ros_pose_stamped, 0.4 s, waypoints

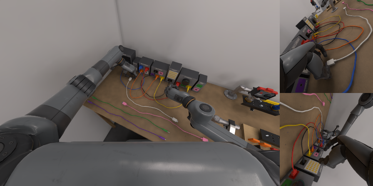R 447 -199 958, 90 -19 -38, 22 98 2, 13, tips 25 24 124, 26 72 125, 6 35 77, -12 33 68. L 643 72 834, -3 -4 -100, 15 99 -5, 17, tips 17 -23 108, 26 -69 109, 6 -44 75, -13 -40 66. Base. Head 0 58. Camera 119 0 1427, 53 0 -85, 0 -100 0
right_pose: {position: {x: 0.4470, y: -0.1995, z: 0.9579}, orientation: {x: 0.096, y: 0.826, z: -0.052, w: 0.553}}
right_gripper: {position: 0.0128}
right_thumb: {thumb_x: 0.0249, thumb_y: 0.0241, thumb_z: 0.1239}
right_index: {index_x: 0.0258, index_y: 0.0720, index_z: 0.1249}
right_middle: {middle_x: 0.0056, middle_y: 0.0349, middle_z: 0.0767}
right_ring: {ring_x: -0.0124, ring_y: 0.0329, ring_z: 0.0680}
left_pose: {position: {x: 0.6430, y: 0.0720, z: 0.8342}, orientation: {x: -0.076, y: -0.997, z: 0.024, w: 0.015}}
left_gripper: {position: 0.0170}
left_thumb: {thumb_x: 0.0173, thumb_y: -0.0231, thumb_z: 0.1078}
left_index: {index_x: 0.0260, index_y: -0.0693, index_z: 0.1088}
left_middle: {middle_x: 0.0056, middle_y: -0.0439, middle_z: 0.0750}
left_ring: {ring_x: -0.0131, ring_y: -0.0399, ring_z: 0.0664}
base: {forward: 0.0000, left: 0.0000, turn_left: 0.000}
head: {pan: -0.001, tilt: 1.014}

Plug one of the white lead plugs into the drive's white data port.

right_pose: {position: {x: 0.4471, y: -0.1994, z: 0.9580}, orientation: {x: 0.096, y: 0.826, z: -0.052, w: 0.553}}
right_gripper: {position: 0.0127}
right_thumb: {thumb_x: 0.0252, thumb_y: 0.0240, thumb_z: 0.1241}
right_index: {index_x: 0.0258, index_y: 0.0721, index_z: 0.1251}
right_middle: {middle_x: 0.0056, middle_y: 0.0351, middle_z: 0.0768}
right_ring: {ring_x: -0.0126, ring_y: 0.0333, ring_z: 0.0675}
left_pose: {position: {x: 0.6434, y: 0.0724, z: 0.8181}, orientation: {x: -0.059, y: -0.998, z: 0.023, w: 0.010}}
left_gripper: {position: 0.0178}
left_thumb: {thumb_x: 0.0170, thumb_y: -0.0227, thumb_z: 0.1079}
left_index: {index_x: 0.0263, index_y: -0.0694, index_z: 0.1088}
left_middle: {middle_x: 0.0056, middle_y: -0.0438, middle_z: 0.0743}
left_ring: {ring_x: -0.0134, ring_y: -0.0401, ring_z: 0.0661}
base: {forward: -0.0001, left: 0.0000, turn_left: 0.000}
